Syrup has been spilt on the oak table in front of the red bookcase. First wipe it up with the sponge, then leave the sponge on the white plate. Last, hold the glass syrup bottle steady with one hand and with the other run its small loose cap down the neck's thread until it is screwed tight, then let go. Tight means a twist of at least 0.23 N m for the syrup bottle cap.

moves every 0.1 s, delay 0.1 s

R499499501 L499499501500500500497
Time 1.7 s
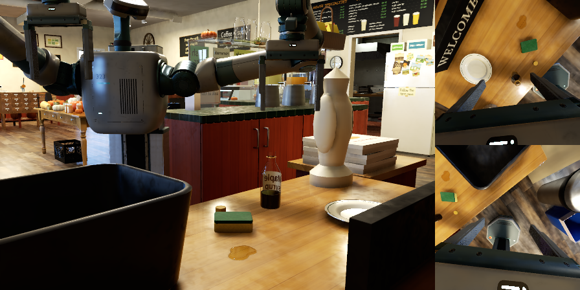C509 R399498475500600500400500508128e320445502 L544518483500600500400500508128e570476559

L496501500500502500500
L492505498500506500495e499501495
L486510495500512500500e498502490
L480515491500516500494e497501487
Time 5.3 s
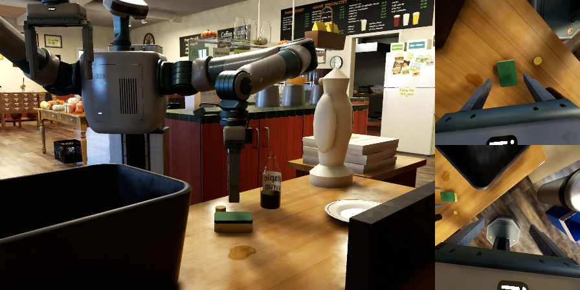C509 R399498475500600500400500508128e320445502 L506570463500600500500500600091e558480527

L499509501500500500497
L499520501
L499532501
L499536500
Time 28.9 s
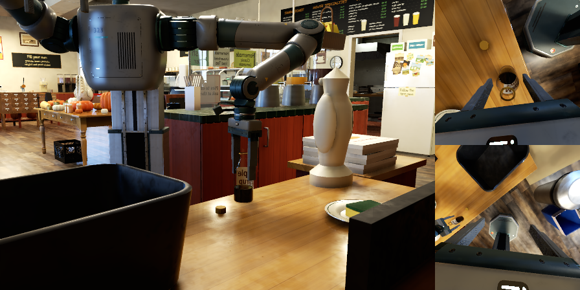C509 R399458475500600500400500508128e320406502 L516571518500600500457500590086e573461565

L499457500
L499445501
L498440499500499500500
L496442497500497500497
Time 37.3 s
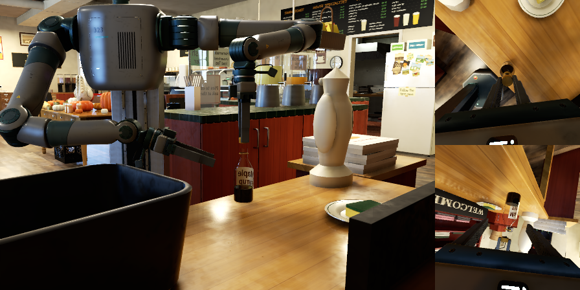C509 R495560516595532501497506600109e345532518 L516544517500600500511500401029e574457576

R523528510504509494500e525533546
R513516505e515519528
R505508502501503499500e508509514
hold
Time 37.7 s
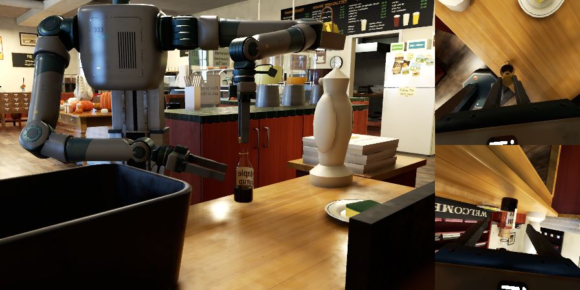C509 R503569519596526493507500600109e354545534 L516544518500600500511500401029e574457576

hold
R499499501
hold
hold
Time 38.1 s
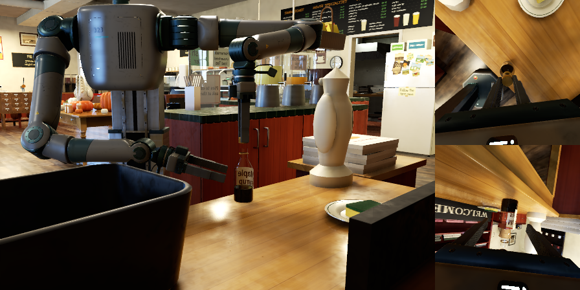C509 R503570519596526493507500600109e354546536 L516544517500600500511500401029e574457576

hold
R498498501
hold
hold
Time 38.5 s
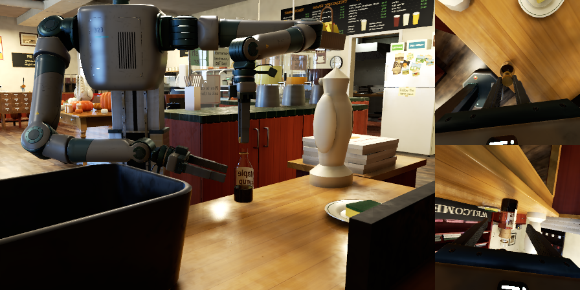C509 R503570519596526493507500600109e354546536 L516544517500600500511500401029e574457576

hold
R510501501500499499494
R522504500500497499485
R535506499500496500500
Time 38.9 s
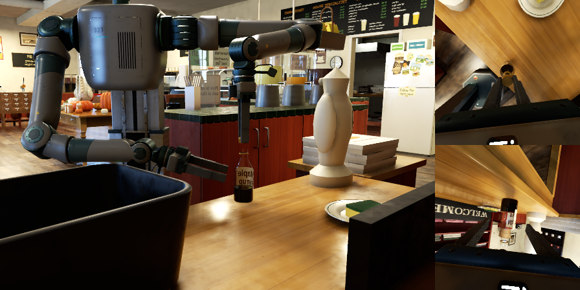C509 R505570519596526494507500600094e354546535 L516544517500600500511500401029e574457576

R541509499500495501494
R539508499500496500500
R532506499500496500500
R519503499
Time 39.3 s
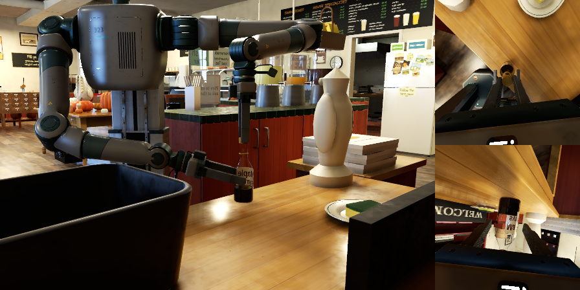C509 R519573518597525499501500600088e369538527 L516544517500600500511500401029e574457576

hold
hold
R499499501499500500460
R499499501499500500460
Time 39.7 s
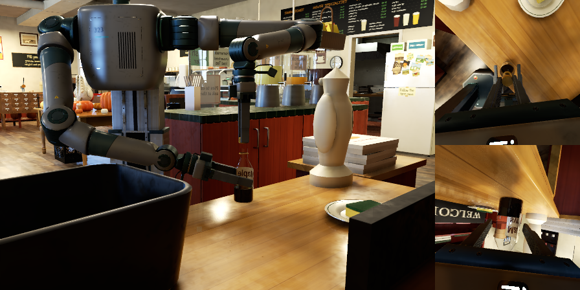C509 R522574518597526500500499600087e375532523 L516544517500600500511500401029e574457576

R499499501500500500460
R499499501500500500490
R499499501500500500490
R499499501500500500490
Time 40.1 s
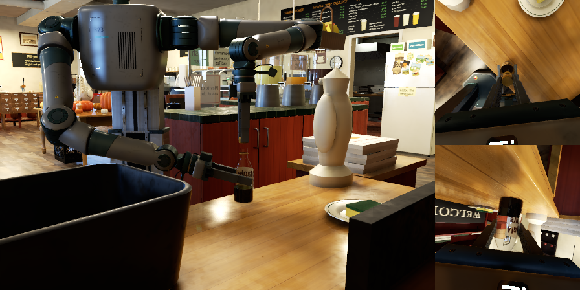C509 R522574518597526500500500600059e375532523 L516544517500600500511500401029e574457576

hold
hold
hold
hold
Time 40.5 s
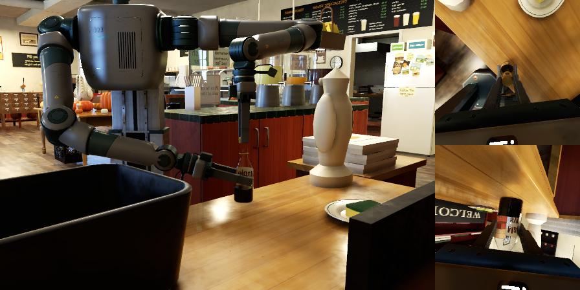C509 R522574518597526500500500600059e375532523 L516544517500600500511500401029e574457576

L499504502
L500510502
L500513502
L500513501
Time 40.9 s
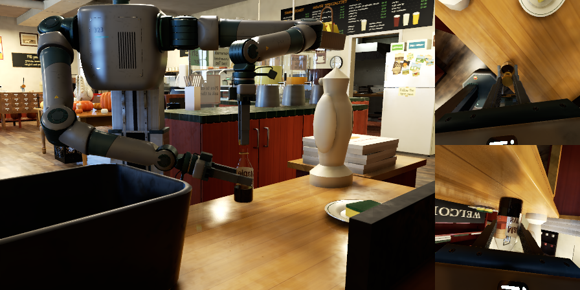C509 R522574518597526500500500600059e375532523 L516546518500600500511500401029e574457576

L499511501
L499510501
L499507501
hold
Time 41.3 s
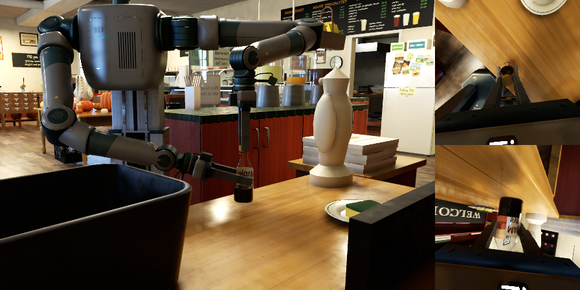C509 R522574518597526501499500600059e375532523 L516551518500600500511500401029e574458574

L499502501
hold
hold
L499502501500513500500
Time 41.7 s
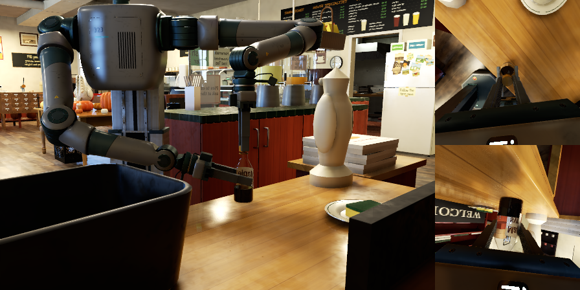C509 R522574518597526500500500600059e375532523 L516551518500600500511500401029e574458574

L499502501500527500500
L499502501500544500500
L499502501500555500500
L499502501500562500500
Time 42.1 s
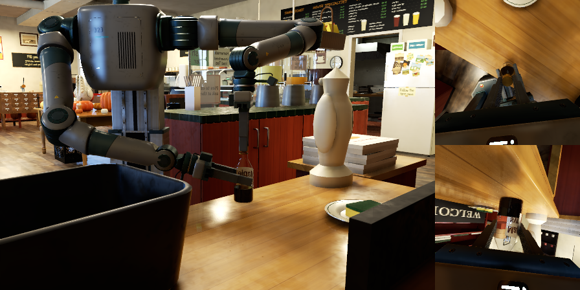C509 R522574518597526500500500600059e375532523 L516551518500600500476500403029e574458574

L499502501500564500500
L499502501500564500500
L499501501500565500500e499502500
L499501501500565500500
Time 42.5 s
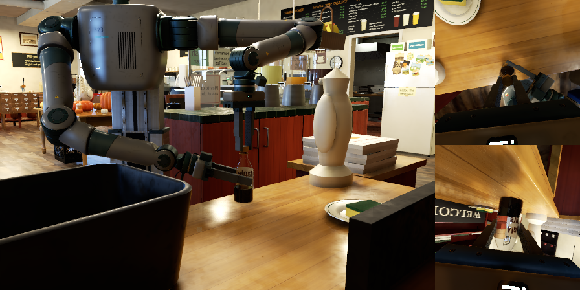C509 R522574518597526500500500600059e375532523 L516551518500600500415500447029e574457574

L499501501500565500500
L499501501500565500500
L499501501500565500500
L499501501500565500500
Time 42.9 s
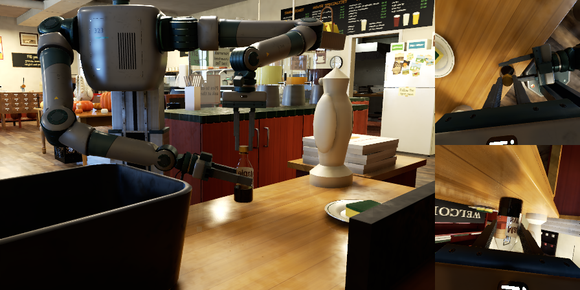C509 R522574518597526500500500600059e375533523 L516551518500600500402500522029e574458574

L499501501500565500500
L499501501500565500500
L499500501500565500500
Re502498500 L499500501500564500500e500503501
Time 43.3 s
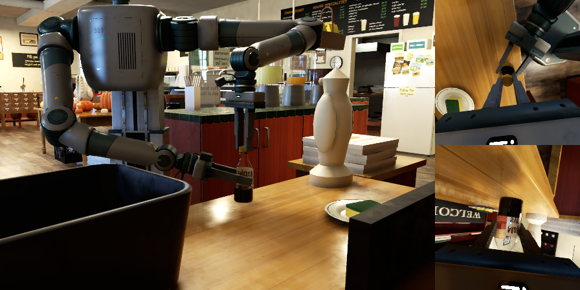C509 R522574518597526500500500600059e375533523 L516551518500600500446500584029e574457574

Re503497500 L499500501499564500500
L499500501499566500500
L499500501500568500500
L499500501500565500500
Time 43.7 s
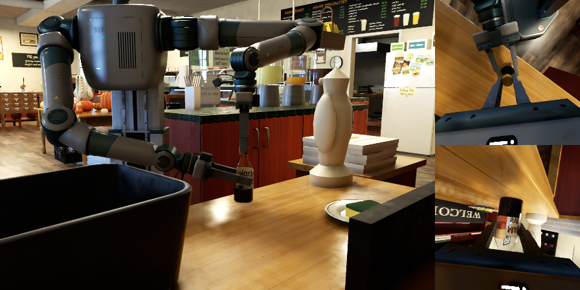C509 R522574518597526500500500600059e375533524 L516551518500600500521500598029e574458574

L499500501500564500500
L499500501500564500500
L499499501500563500500
L499499501500559500500
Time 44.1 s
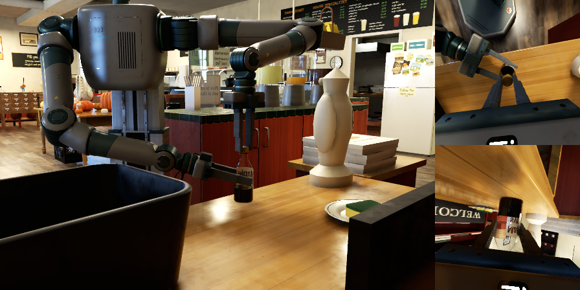C509 R522574518597526500500500600059e375533524 L516551518500600500584500554029e574457574

L499499501500553500500
L498499502500544500500
R499499502 L498499502500536500500
L499499501500523500500
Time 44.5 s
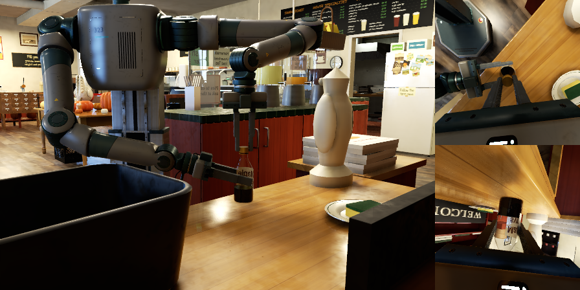C509 R522574517597526499501500600059e375535526 L516551518500600500600500497029e574457573

L499499501
L499499500500505500500
hold
hold
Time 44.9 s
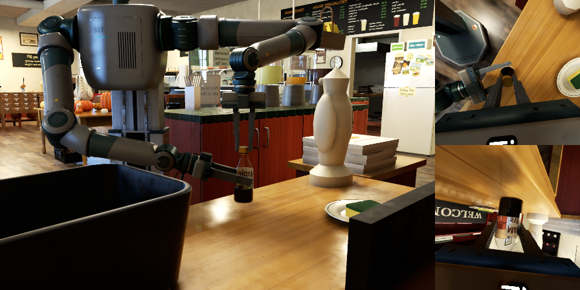C509 R522574517597526499501499600059e375535526 L516551518500600501599500484029e574457573

R500499503499498500540
hold
hold
hold
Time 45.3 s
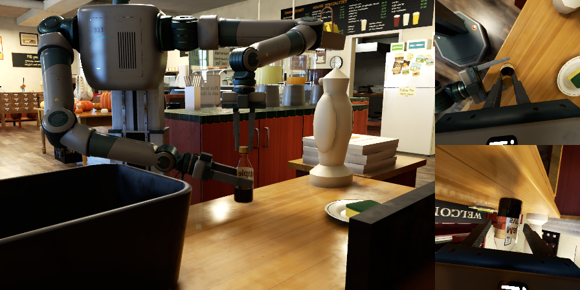C509 R522574517597526500501500600100e375534525 L516551518501600501598500482028e574457573

R497498502 L499498501
R489496502 L499491501
R479493502 L500484500499500501500
R465490502 L505480496
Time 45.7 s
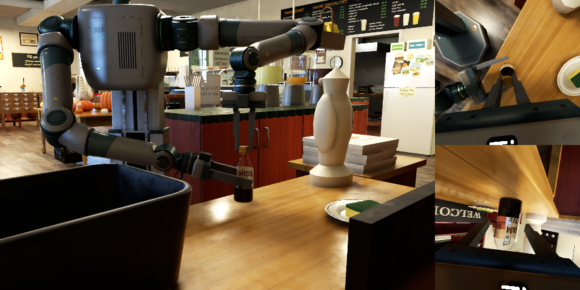C509 R520574517597526500500500600099e374534524 L516550517500600501598500482028e574457573

R455486502500500500500 L512481491
R449485502 L523486483
R449485501 L531492475
R458487501 L534498474
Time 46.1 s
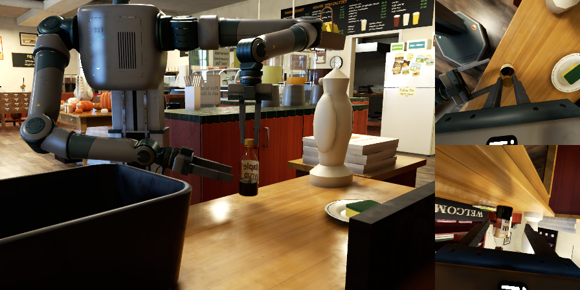C509 R505569518596527500500500600099e358539526 L522545513499600500598501482028e574456577

R468490501e469498496 L531502476
R482493502e483496495 L521507484
L512510491
R497498502 L504513497
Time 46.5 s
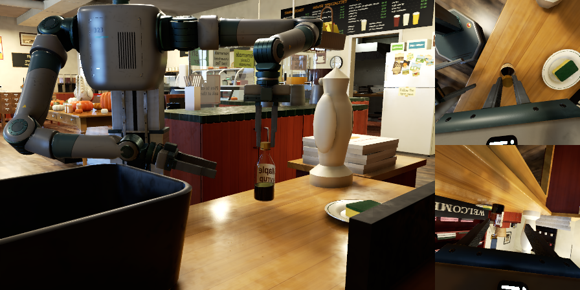C509 R495566517596526500500500600099e346540527 L532547505499600500598501482028e574456576

L501513501
L499509501
hold
hold
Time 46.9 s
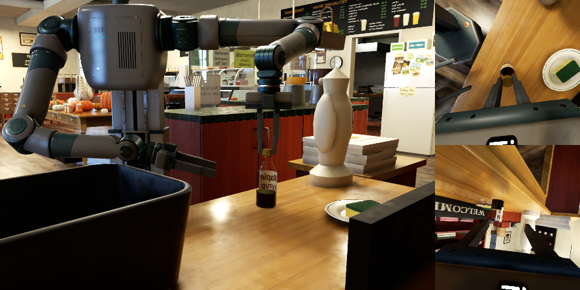C509 R494566518597526500500500600099e345540526 L533551505499600500598501482028e574456574

hold
L499499501500500499529
hold
hold
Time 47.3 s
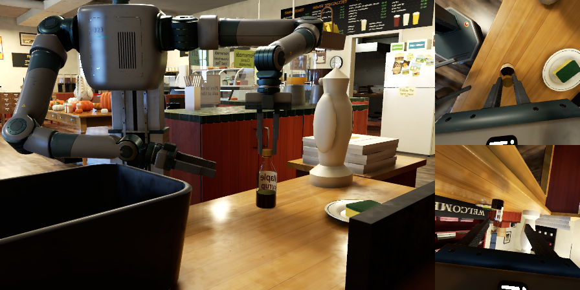C509 R494566518597526500500500600099e345540526 L533551505500600500598500482042e574456574

hold
L500498502
L499490502
L499479501
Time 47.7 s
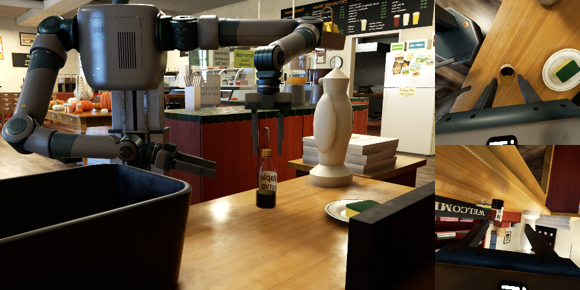C509 R494566517597526500500500600099e345539526 L533551505500600500598500482057e574456574

L499467501
L499459501
L499461501
L499469501
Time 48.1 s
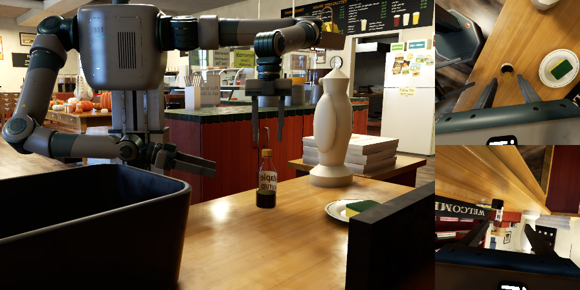C509 R494566517597526500500500600099e345539526 L533540505500600500598500482057e574455577

L499481501
hold
hold
hold
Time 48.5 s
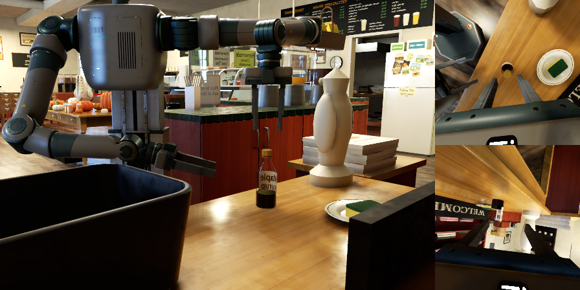C509 R494566517597526500500500600099e345539526 L533534505500600500598500482057e574454578

hold
hold
hold
hold
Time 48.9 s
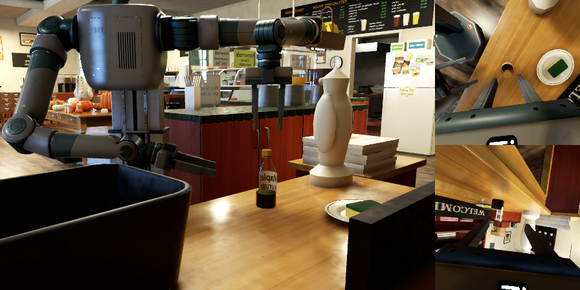C509 R494566517597526500500500600099e345539526 L533534505500600500598500482057e574454578

hold
hold
hold
hold
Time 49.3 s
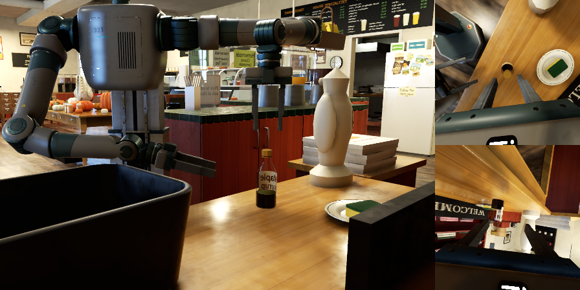C509 R494566517597526500500500600099e345540526 L533534505500600500598500482057e574454578

hold
hold
hold
hold
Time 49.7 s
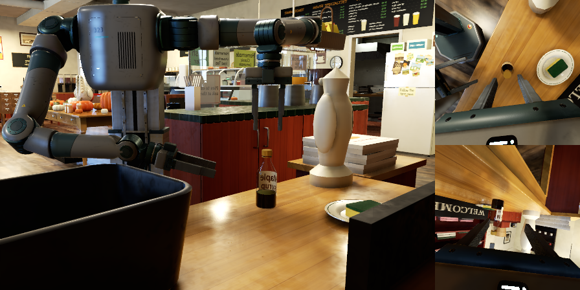C509 R494566517597526500500500600099e345540526 L533534505500600500598500482057e574454578

done
